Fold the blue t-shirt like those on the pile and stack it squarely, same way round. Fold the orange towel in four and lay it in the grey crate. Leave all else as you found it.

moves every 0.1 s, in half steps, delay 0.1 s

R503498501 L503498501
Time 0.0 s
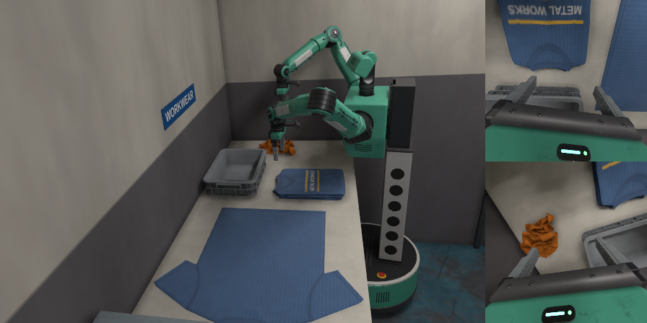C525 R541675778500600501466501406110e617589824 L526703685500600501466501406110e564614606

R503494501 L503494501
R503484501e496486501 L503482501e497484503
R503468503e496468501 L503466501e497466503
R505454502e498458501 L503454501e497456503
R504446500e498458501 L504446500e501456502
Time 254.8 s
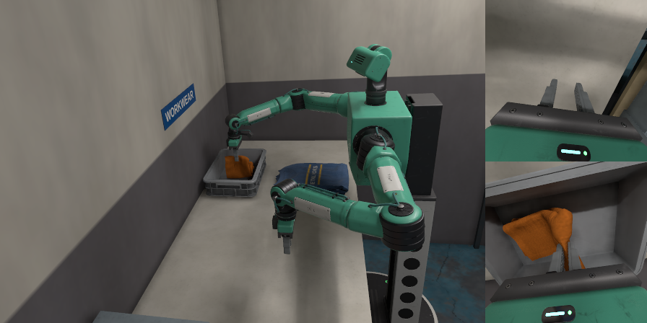C525 R471725721500600500480500402009e560654748 L518711515500600500480500402034e585647449

R497528469
R496526467
R497526469
R495526472
R495526472
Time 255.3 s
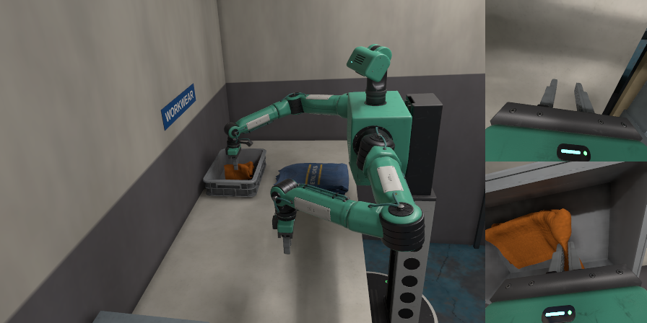C525 R469733713500600500481500402009e556658744 L518711515500600500480500402034e585647449

R495526472
R498526473
R497526475
R498526477
R498526477
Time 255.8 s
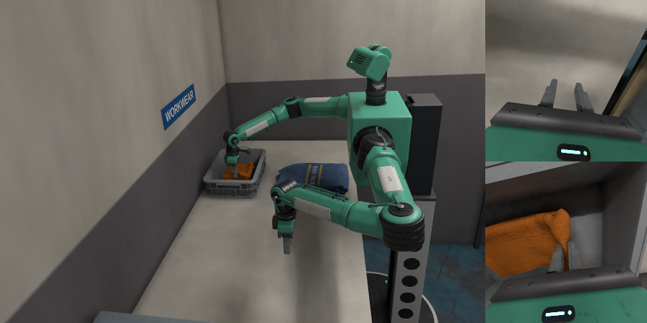C525 R467740705500600500480500402009e552662740 L518711515500600500480500402034e585647449

R498524479
R499524481
R499524481
R499522486
R501512491
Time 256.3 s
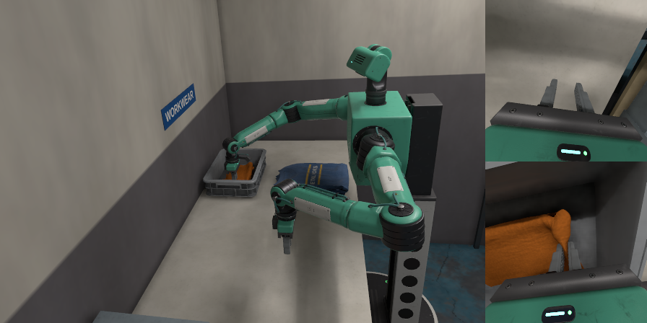C525 R466748700500600500481500402009e550666736 L518711515500600500480500402034e585647449

hold
hold
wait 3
R501498502
hold
hold
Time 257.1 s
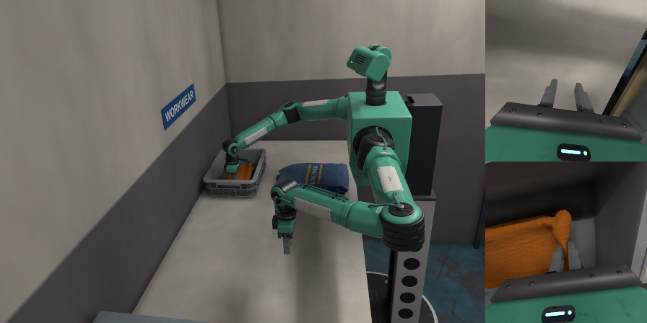C525 R466748700500600500481500402009e550666736 L518711515500600500480500402034e585647449

hold
R503498501500500500510
hold
hold
hold
R503496501500500500514
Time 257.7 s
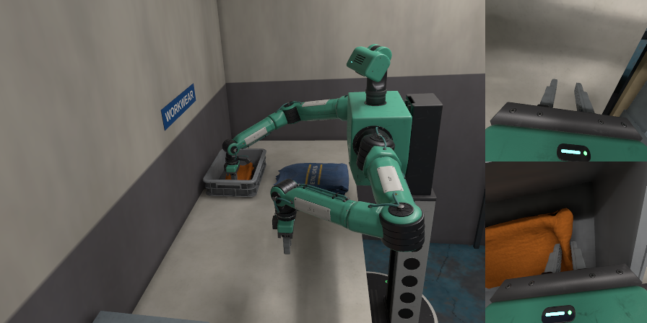C525 R466748700500600500481500402019e549666736 L518711515500600500480500402034e585647449

R502496499
R501490497500500500505
R500482496
R500472496
R501464497
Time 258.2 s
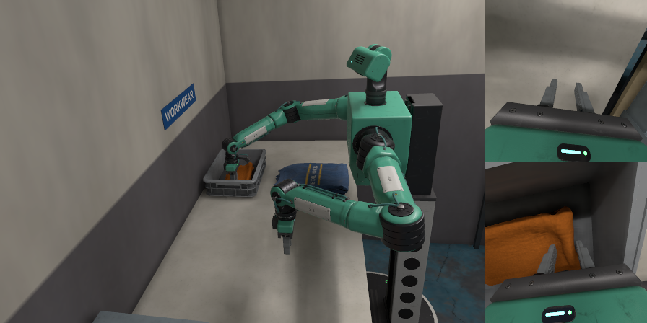C525 R466744699500600500480500402038e549664736 L518711515500600500480500402034e585647449

R502456499
R503448503e500472506
R504446505e504470509 L503498501500500500505
R505448507e503476507
R506452509e506478509 L503498501500500500510
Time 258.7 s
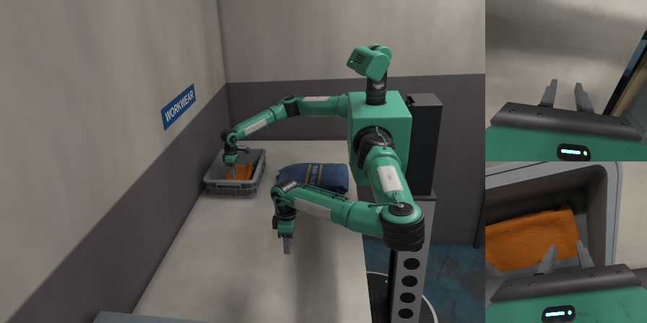C525 R466731700500600500480500402038e550657738 L518711515500600500480500402039e585647449

R507450508
R511450511 L503498501500500500506
R511446511
R513446512498500501508 L503498501500500500505
R516444513
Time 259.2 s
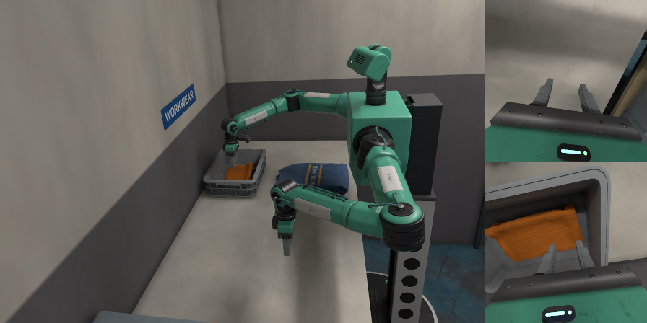C525 R468717702500600500480500402046e553651742 L518711515500600500480500402055e585647449

R520444514500500500510 L503498501500500500506
R527444513
R532442515500500500510 L503498501500500500505
R536442516
R541444516500500500510 L501496502500500500506
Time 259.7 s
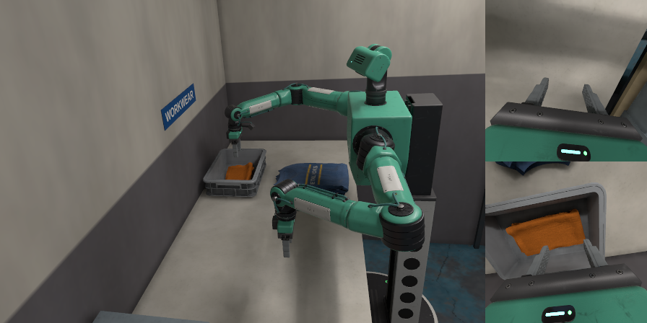C525 R476702706499600500480500402066e560644749 L518711515500600500480500402066e585647449

R543448516
R543452517499500498507 L503498501500500500505
R546458519
R548460520500500500508 L503498501500500500506
R554464522
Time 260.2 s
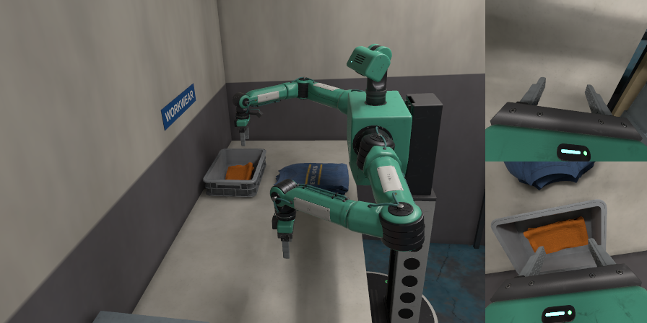C525 R487690711499600500480500402091e570639756 L518711515501600500480500402083e585647450

R556466523500500500507e547484527 L503498501499500503505
R556468523
R556472523499500498506 L502498499500500500506
R557474521
R555476515500500500506 L500498500500500500505
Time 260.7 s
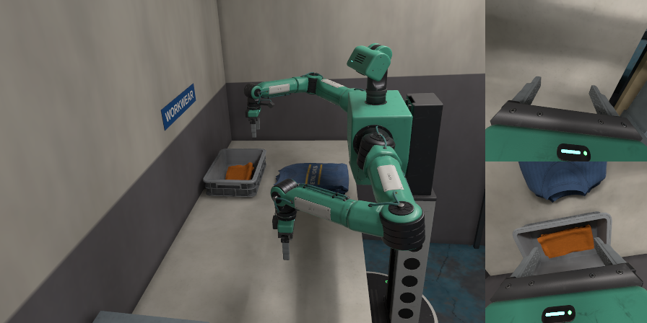C525 R502681717500600500480500402104e584637763 L518711515500600500480500402094e585647449

R554478511 L503498501
R553480509 L503498501500500500506
R550484508499500498500
R549488504 L502500499500500500505
R548488501
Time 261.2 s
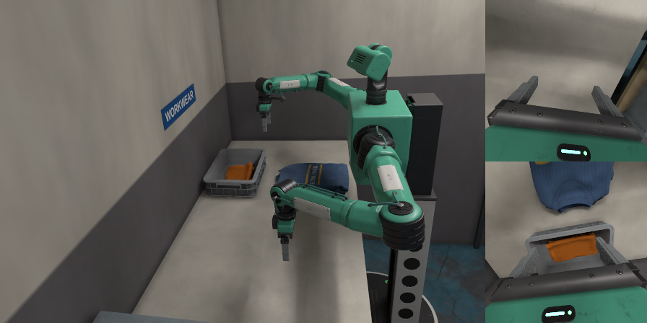C525 R516677719500600500480500402110e596637767 L518711515500600500480500402110e584647450

R536490499 L503498501
R517496500
R504500500
hold
hold
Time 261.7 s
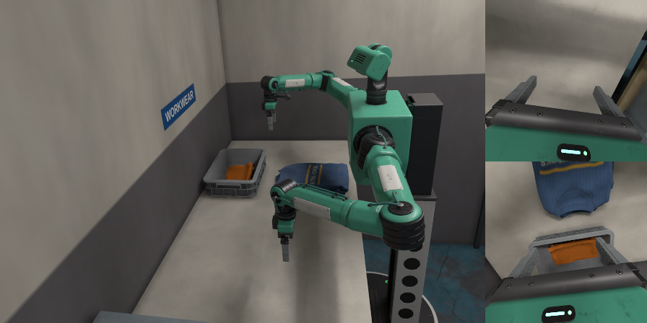C525 R520676719500600500480500402110e599637768 L518711515500600500480500402110e584647450

hold
hold
hold
hold
hold
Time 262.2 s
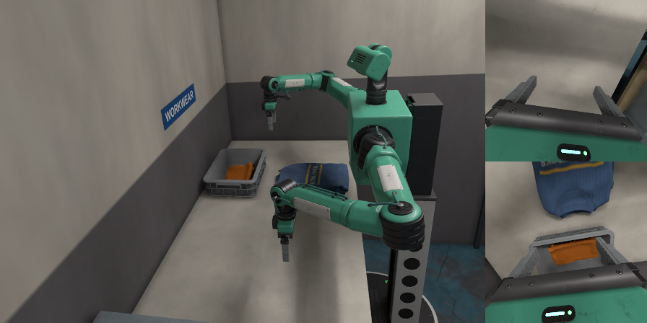C525 R521676719500600500480500402110e599637768 L518711515500600500480500402110e584647450

hold
hold
hold
hold
hold
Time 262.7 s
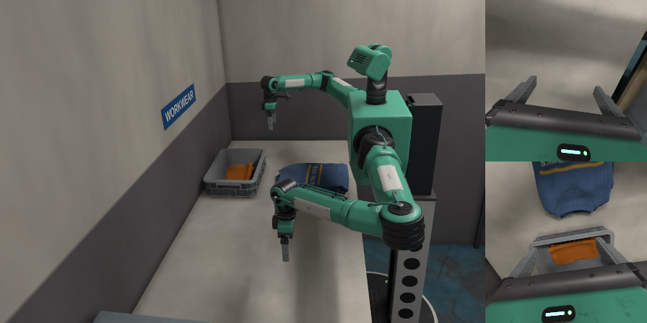C525 R520676719500600500480500402110e599637768 L518711515500600500480500402110e584647450

done
